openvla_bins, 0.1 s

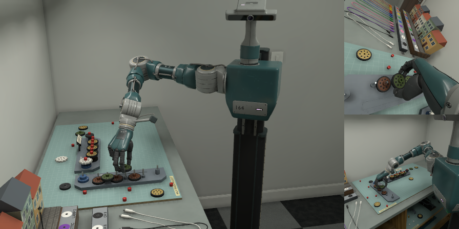R -179 195 1373, 1 95 32, -34 31 -89, 44, tips 15 15 125, 23 75 125, 6 75 125, -10 41 59, -22 41 53. Base. Camera 702, -1 -95 -32

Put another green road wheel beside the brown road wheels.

128 129 128 128 128 128 79 128 128 128 128 128 128 128 128 128 128 128 128 128 128 128 128 128 128
